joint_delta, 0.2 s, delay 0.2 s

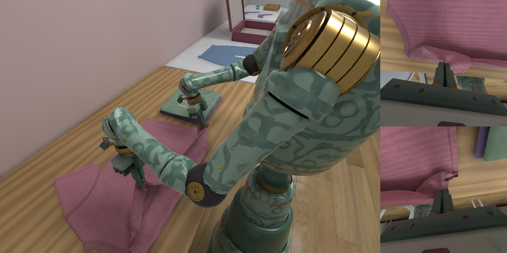R joints 27 24 -47 77 89 -121 76, 339 -202 87, -36 1 -93, 0 -100 -1, 4. L joints 25 18 -24 84 83 -143 65, 405 244 156, -20 4 -98, -22 -98 0, 4. Torso joints 525. Base. Camera 103 625 725, 27 -75 -61, -94 -35 2

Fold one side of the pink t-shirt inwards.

R515532494574574436580497 L522530481555637394627497 T469 B500500500
